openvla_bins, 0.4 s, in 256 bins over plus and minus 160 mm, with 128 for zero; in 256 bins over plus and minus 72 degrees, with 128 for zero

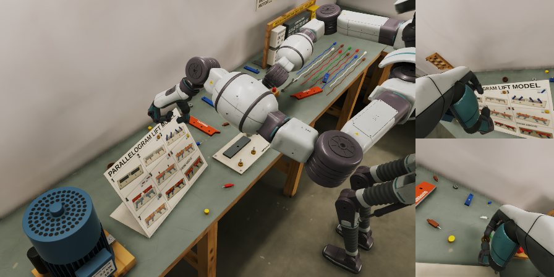R 228 -177 1712, -1 74 67, -52 -58 63, 7, tips 24 38 133, 27 75 135, 9 56 79. L -130 -52 1167, 0 74 67, 100 0 0, 25, tips 24 -27 133, 25 -89 135, 9 -55 93. Base. Camera 1085, 0 -74 -67

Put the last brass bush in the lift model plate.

169 170 82 128 88 92 0 128 128 128 128 128 128 128 128 128 128 128 128 128 128 128 53 128 128 128 128 128 128 128 128 128 128 128 128
